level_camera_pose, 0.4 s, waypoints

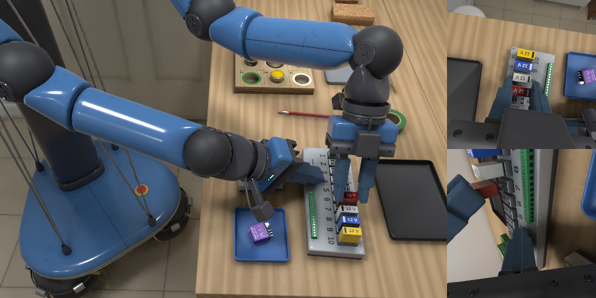R 170 581 428, 86 49 17, -48 87 -7, 0. L 212 539 362, -4 86 -50, -100 0 8, 28. Camera 617, 1 77 64, 100 -1 0
R543645357586549517452587493000 L553635341496586450400500508028

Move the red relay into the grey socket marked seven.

R541653357583553518447585495000 L554637340496587450400499508000
